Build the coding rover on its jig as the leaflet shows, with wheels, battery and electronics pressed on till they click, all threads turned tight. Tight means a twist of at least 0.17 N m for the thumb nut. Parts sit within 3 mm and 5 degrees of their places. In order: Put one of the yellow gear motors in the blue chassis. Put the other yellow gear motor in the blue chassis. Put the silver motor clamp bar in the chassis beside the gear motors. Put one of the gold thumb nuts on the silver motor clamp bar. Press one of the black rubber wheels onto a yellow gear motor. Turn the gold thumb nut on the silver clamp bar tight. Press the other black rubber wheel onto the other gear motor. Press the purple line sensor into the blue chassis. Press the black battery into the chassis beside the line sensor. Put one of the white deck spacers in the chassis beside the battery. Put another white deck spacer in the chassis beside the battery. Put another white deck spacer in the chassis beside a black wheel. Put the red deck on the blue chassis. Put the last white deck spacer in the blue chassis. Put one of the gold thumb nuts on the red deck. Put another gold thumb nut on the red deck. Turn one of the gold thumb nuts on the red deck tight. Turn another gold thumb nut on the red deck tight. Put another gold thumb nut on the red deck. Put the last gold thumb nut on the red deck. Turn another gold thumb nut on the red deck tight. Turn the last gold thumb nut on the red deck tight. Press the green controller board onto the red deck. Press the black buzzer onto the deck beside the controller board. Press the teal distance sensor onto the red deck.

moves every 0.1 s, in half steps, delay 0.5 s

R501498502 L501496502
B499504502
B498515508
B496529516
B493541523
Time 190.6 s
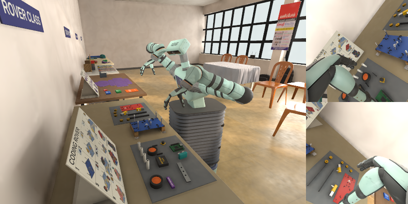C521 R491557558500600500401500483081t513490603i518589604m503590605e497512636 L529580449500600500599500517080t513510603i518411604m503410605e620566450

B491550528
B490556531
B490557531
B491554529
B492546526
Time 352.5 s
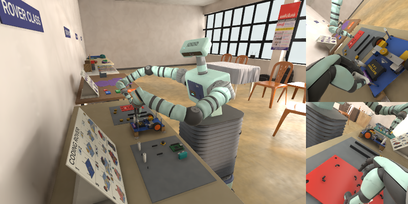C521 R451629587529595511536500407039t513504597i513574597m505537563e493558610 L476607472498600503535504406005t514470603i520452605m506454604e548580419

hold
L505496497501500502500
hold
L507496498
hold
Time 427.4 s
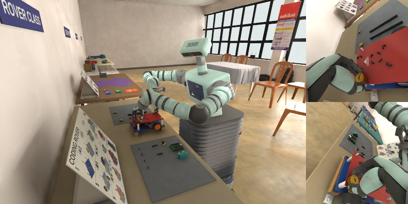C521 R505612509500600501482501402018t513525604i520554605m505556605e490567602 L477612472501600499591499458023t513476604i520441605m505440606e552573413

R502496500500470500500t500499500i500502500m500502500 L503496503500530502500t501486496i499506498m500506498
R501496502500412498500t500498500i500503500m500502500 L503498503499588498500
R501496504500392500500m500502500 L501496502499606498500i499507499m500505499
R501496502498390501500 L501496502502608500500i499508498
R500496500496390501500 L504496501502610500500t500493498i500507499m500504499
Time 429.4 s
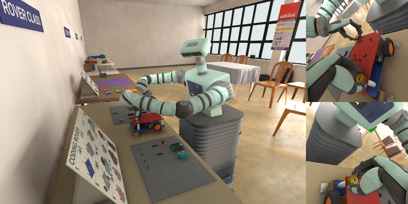C521 R505612509501600500594499465018t513524604i520555605m505554605e487574586 L477612472500600501475501403023t512477604i520441605m505442605e538576431

R504496501502598500500 L504496501500400500500
R502496500500608500500t501509498 L504496499500392502500t501498499
R502498500498608501500t502511497i499495499m500496499e511480554 L504496499500392502500t501498500
R502498500498608501500t502512497 L502496500502392500500t501500500
R502496500498608500500t503513496i499494498m500495498 L502498500502392500500
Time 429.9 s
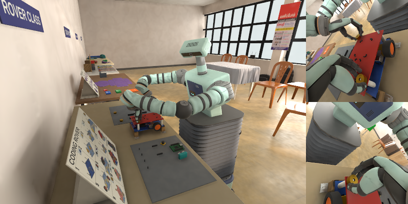C521 R505612509500600500587500450018t513524604i520555605m505554605e488574592 L477612472501600499490499400023t512478604i520441605m505442605e542577426

R504496499500608500500i499493498 L502496500501392502500t500501500
R504498499500608500500 L502496500501390502500t500502501m501500500
R502496499500610500500 L502496500500390500500t501496500i500503500m501503500
R502496499500610502500t502506498i500497499m500497499 L502496500500390500500t501492499i499505499m500504499
R502496499501608502500t501500500i499500500m500500501 L502498500498390500500t501489497i499506499m500506498
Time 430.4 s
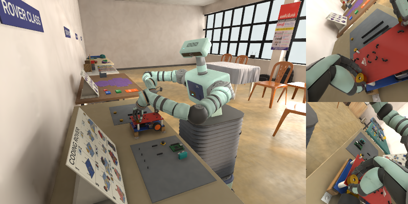C521 R505612509500600500502500400018t511525604i520555605m506555605e490567604 L477611472501600499580498440022t513476603i520441605m505442605e553572413

R502494499501558502500t500499500i500501500m500501500 L502498500498442501500t501490497i499505499m500506498
R502494499501470502500t500499500i500502500m500502500 L502498500498530501500t501490497i499505499m500507498
R502496500501412502500t501498500i500503500m500502499 L502498500499588498500t501492498i500504499m500505498
R501496502500394502500m500502500 L502496500500606500500t500491498i500505499m500506499
R500496502500390502500i500501500m500501500 L504498501500610500500t500490497m500506498
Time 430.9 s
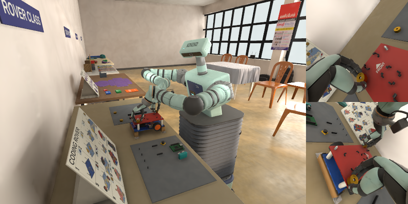C521 R506612509501600499415501448018t511525604i520555605m506555605e487555581 L477612473501600501592499540019t513475604i520443605m505443605e543562423

R500498502500390500500t500499500i500499500e517534564 L504498499500610500500
R502498500500390500500i500499500 L502496500502610500500m500507498
R500496500498392500500t500499500i500500501 L502498500502610500500
R500496500499392498500t502501500i500501500 L502498500500610500500
R502498500499390498500t502506499i500498499m500497499 L501496502500610500500
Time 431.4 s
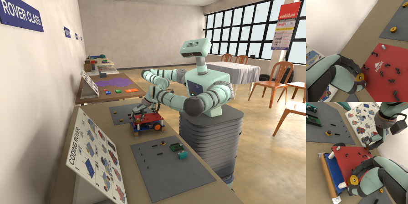C521 R506612509500600500449501414024t511522604i520558605m506558605e489566599 L477612472501600500600499493017t514474604i520444605m505444605e551570414

R502498500498390500500t501504500i500495500m500495500 L503496503502610500500t500495499i500502500m500504499
R502498499500390500500i500496500 L503496503500610502500t500499500i500499500m500499500
R504498499500440500500t500498501m500501501 L505496503500560502500t500501500m500498500
R504498501500530502500t499504499i500500499m500500499 L505496503498470500500i500497500m500497500
R503498503501590502500t500510497i500499499m499498498 L506494501496410499500t500500499
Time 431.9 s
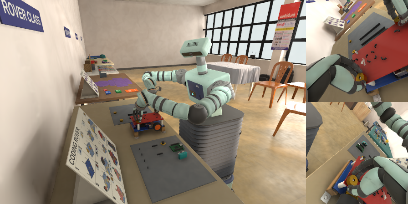C521 R505612509500600500549500413024t512521604i520558605m506558605e489572599 L477612472501600499543499410017t513474603i520445605m505444605e547576419

R503496503502608500500t501514496i499496499m499494498 L504494501498394501500i500499500
R502496500500608500500t502512497i499494499e510478550 L502496500500390502500
R502496499500608502500m500494498 L502498499502390500500
R502496500500608502500i499493498m500494498 L502498499502392500500t500501500
R502496500500608500500t503512497 L502496500500392500500t500502501
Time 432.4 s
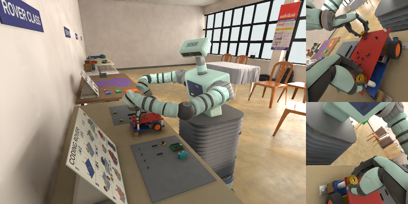C521 R505612508500600500576500435021t513523604i520555605m506556605e488573596 L477612472501600499510499400021t513477604i520443605m505442605e545576421

R502498500500608500500 L502496500500392502500m500501500e477476519
R502496500500610502500 L502496500500392502500t500497500i499502500m500503499
R502496499500610502500t501506498i499497499m500497499 L502498500500390500500t500492498i499505499m500505498
R502496499501608502500t499500500i500499500m500499500 L502498500500390500500t501489497i499506499m500506498
R502494500501558504500t500499500i500501500m500501500 L502496500498440501500t501491498
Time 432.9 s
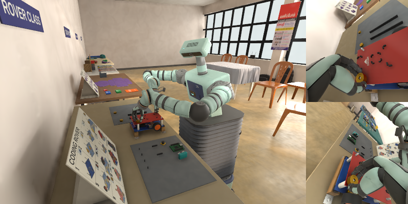C521 R505612509500600501482501402018t512525604i520555605m505555605e489565602 L477612472501600500591498458023t513477603i520442605m505441605e552568413

R502494500501470504500t500498500i500502500m500502500 L502496500498528501500t502490498i499506499m500504499
R502494500502412500500t501498500i500503500m500503500 L501496502500588500500t502492499i499505499
R501496502502394500500 L502496500500608500500t501494499m500502500
R500498502500390502500i500501500 L504498501500610500500t501493498i499506498m500503499
R500496502498390501500t500499500 L504498501500610500500t501492497i499507498m500504499
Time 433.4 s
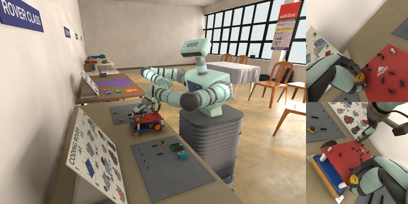C521 R506612508501600499408500461019t511523604i520555605m505555605e487553579 L477612472500600501585499553018t512474603i520444605m505444604e542560424

R502496500498390500500t500499500i500501500e510526535 L504498501500610500500t501491497
R500496500498390500500t500498500m500501500 L503498503502608500500
R500496500498390500500t501502500i499500500m500499500 L503496503502608499500m500505498
R500496498500392500500t501507499i499497500m500497499 L503496503502610499500
R502498500500392500500t501512498i499495499m500495499 L503496503502610499500t501496499i500504499m500503499
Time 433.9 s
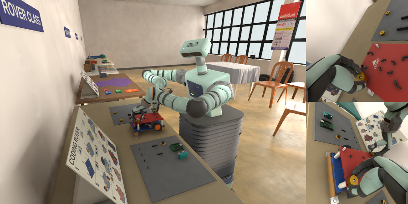C521 R506612509500600501468501405024t512521604i520558605m505558605e490566602 L477612472501600499596499472017t513474604i520443605m505444605e553570413

R504498501500390500500t500499500i500496500m501496500 L505496503500610500500t500499500i500499500m500500501
R504498499500440500500t499500500i501500500m500501500 L507494504500560500500t500501500m500499500
R504498499500530500500t500505499i500498500m500499500 L505494503500470500500t500501500i500497500m500497500
R504498501502588500500t500512497i499497499m500497499 L506494501498412500500
R504496501500606502500t501510497i499497499m500497499 L506494501500394500500i500499500
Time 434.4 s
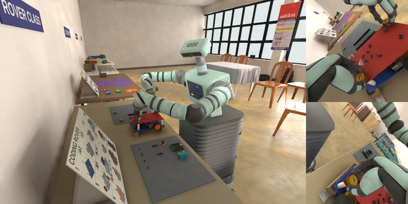C521 R505612509500600500566500425022t513523604i520557605m505557605e488572595 L477612472500600499524499403017t512474603i519443605m505444604e544576422

R504498501500608502500t502510497i499497499m500497499 L504496501502390500500i500501500
R504498501500608500500t503511497i500496499m500496498e509472531 L502498500502390500500t501501500i500501500
R502496500500608500500 L502498500502392500500
R502496500500608500500t503512497i499494499m500494498 L503496503500392500500
R504496499500610502500 L502496500500390500500
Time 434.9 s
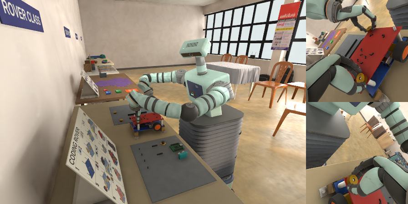C521 R505612509500600501561500420019t512524604i520556605m505555605e489571600 L477611472500600499530499405023t512477604i520441605m505442605e549575417

R502496499500610502500t504511497 L500496500500390502500t501496500i500502500m500502500
R502496499500610502500t502505499i500497499m500497499 L502498500500392502500t501491498i500504499m500504499
R502496499501610502500t499500500i501500500m500501500 L502498500500392500500t501488497i500505499m500505499
R500494498501584504500t499499500i500501500 L502496499498416500500i500505499m500505499
R500494498501538504500t500499500i500502500m500502500 L502496499498460501500t501490497i499505499m500505498
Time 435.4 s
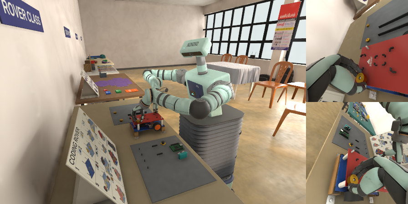C521 R506612509501600501462501408018t512525604i520556605m505556604e489563598 L477612472501600500598498478024t512477604i520442605m505441605e551565415

R500496500501510502500t501499500 Lm500505498
R502496500m500501500 Li499505499
Lm500505499
Rt501500499 L502496499
hold
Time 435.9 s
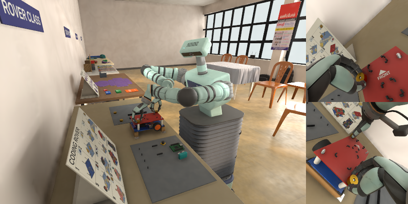C521 R505612509500600499404500472021t511523604i520556605m505556605e488550575 L477612473500600500579500562018t513474603i520444605m505443605e540557427

hold
R503498497
hold
hold
Rt500501501
hold
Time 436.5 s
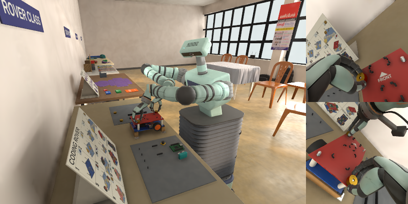C521 R505612509500600500404500474023t512522603i520558605m505557605e488549575 L477612473500600500578500563018t513474604i520444605m506443605e540557427

R504496501500492500500 L502496499500506500500
R504496501500452500500 L502498499500546498500
R502496500500412500500 L502498499500588498500
R502496500500396500500t500499500 L502496500500606500500
R502496500500392500500 L502496500500610500500
R500496502498390500500t500499499 L502498500502610500500
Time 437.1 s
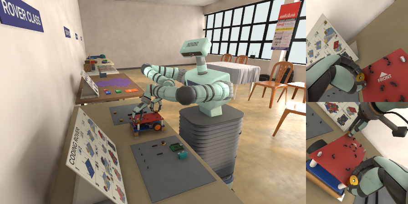C521 R506612508500600500404500471023t512522604i520558605m505557605e488550575 L477612473500600500579500562018t513474604i520444605m506444605e540557427

R500496502498390500500 L502496500502610500500
R500496500496390499500 L502496500502610500500
R500496500496390499500t501498501m500501501e498532493 L500496500502610500500i499506499m500506498
R500496500498392500500t501503500i499498500m500499500 L500496500501608502500
R502496500499392498500t501508499i499496499m500497499 L501496502501608502500t500492498i499504499m500505498
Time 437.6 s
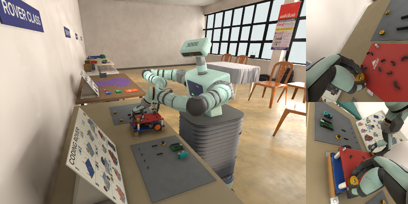C521 R506612508500600502468502405024t512522604i520558605m505558605e489565600 L477612472501600499596498472017t513474603i520444605m505443605e552567414

R502496499499390498500t501512497i499494499m500494498 L503496503500610500500t500497500i500501500m500501500
R502498499500406500500t500498500i500497500m500496500 L503496503500596500500t499500500i500499500m500499500
R504498499500484502500t499502500i500500501m500501501 L503494503500518502500t500500499i500498500m500498500
R504498499501566502500t499507499i500498500m500499500 L504494501498434500500t499500499i500497500m500497500
R504498501502602500500t500514497i499496499m500498499 L506494499496398499500i500498500m500498500
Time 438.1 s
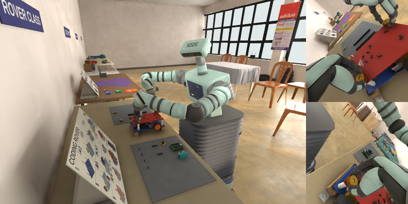C521 R506612509500600500566500425022t513522604i520556605m505557605e488572597 L477612472500600500524500403017t514474604i520445605m505444605e546575420

R504498501500608500500i499496498m500496498 L504496501498392501500
R502498500498608501500t502514496i499494498m500494498 L502498500500390502500e541466459
R502496500498608501500e507472522 L502498499502390500500
R504496501500608500500t503513497 L504496499502394500500
R502498499500608500500t504512497 L504498501500392500500t500502501m500499500
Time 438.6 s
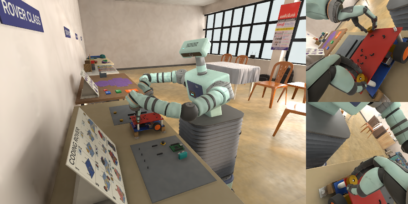C521 R505612508500600501560501420019t512523604i520554605m505555605e488571598 L477611472501600499530499405022t513476603i520442605m505441605e547575419

R502496499500610500500 L502496500500390500500t500499501i500502500m500501500
R502496499500610502500t503509498i499495499m500495499 L500496500500390502500t500494499i500504499m500504499
R504496499500608502500t500503500i500498500m500499500 L500498500498390501500t501488497i499507499m500507499
R502496499501594502500t499500500i500501500m500501500 L502498500498406501500
R502494499501516502500t499499500i500501500m500501500 L502496500498484500500t502489497i499506499m500505499
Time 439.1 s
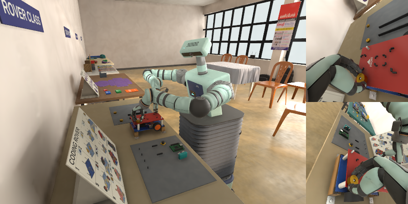C521 R506612509501600501462501407018t512524604i520554605m505555605e489563600 L477612472501600500597499478022t513477603i520442605m505441605e552564414

R502494499501434502500t500498500i500502500m500502500 L502498500500566500500t503489497i499507498
R501496502501398502500i500503500 L502498500500602500500
R501496504501390502500t500498500i500502500 L502498500498608500500
R500498502500390502500 L504498501500610500500t501489497
R500498502498390500500 L504498501502610500500
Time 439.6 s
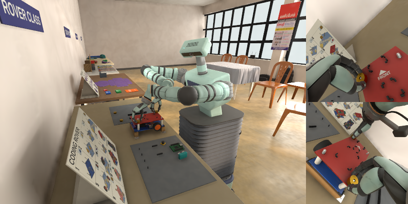C521 R506612508501600499410500457021t511523604i520555605m506557605e487554580 L477612472500600501587499549018t512475604i520444605m505445605e542557424

R500496502498390500500t501499500i500501500m500501500 L502498500502610500500
R500496500498390500500t501501500i500499500m500499500 L502498500502610500500
R500496498500392500500 L501498502502608500500
R500496498500392500500t501503500i500498500m500497500 L501496502500610500500t501492498i499506499
R502498500499390498500t501502500i500499500m500499500 L503496503500610500500t500497500i500502500m500501500
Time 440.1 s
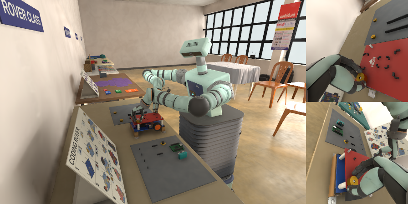C521 R506612509500600501488501401025t511521604i520557605m506558605e490565603 L477612472501600499588499452017t512474604i520444605m505444605e553567413

R504500501499404498500t501507498i500498499m500498499 L505496503500594500500t500501500i500499500m500499500
R504498501500482500500t501511497i500496499m500496498 L505496503500516500500i500498500m500498500
R504498501501566502500t501513496i499495499m499495498 L504494501498434500500t500501499i500497500m500497500
R506496501501602502500i499495499 L506492499498398500500
R506496501502608500500t502512497i499495499 L506494501500392502500i500499500m500499500
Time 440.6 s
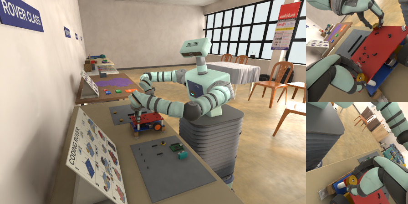C521 R505612508500600500580499440022t513522605i520556605m506556605e488571593 L477612472500600500503500400018t512475604i520444605m505444605e543574424

R504496499500610500500t504512497m500497499e511472540 L502496500500390502500e539462460
R504498499500610502500 L502498499500390500500t501502501
R504498501500608500500 L504496501502392500500
R504496499498608500500t505512497 L502496500501392502500i500502500m500501500
R504496499498610501500 L500496500500392502500t500497500
